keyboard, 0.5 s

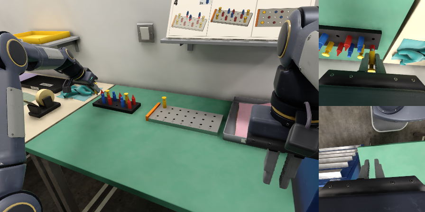R 177 279 227, 0 100 0, -90 0 43, 13. L -323 368 838, 25 82 52, -90 0 43, 15. Base. Camera 451, -3 49 87, 100 7 0

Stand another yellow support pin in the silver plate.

L> d13 r19 s5 x15
